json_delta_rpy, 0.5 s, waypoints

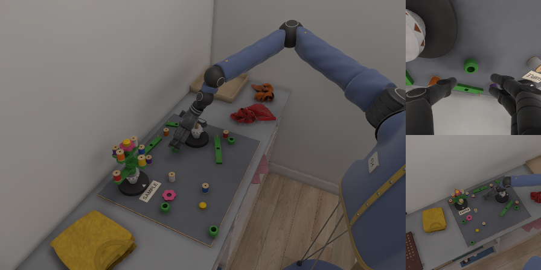R 862 -343 82, 47 17 -86, -12 98 12, 70, tips 0 -46 177, 15 46 178, -15 45 178. Base. Camera 595 651 987, 10 -75 -65, -98 -17 4

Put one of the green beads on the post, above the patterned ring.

{"arm": {"position": {"x": 1.8, "y": -3.3, "z": -8.3}, "rotation": {"roll": 0.1, "pitch": -0.4, "yaw": -0.1}, "index": {"index_x": 0.0, "index_y": -0.1, "index_z": 0.0}, "middle": {"middle_x": 0.0, "middle_y": -0.1, "middle_z": 0.1}}}
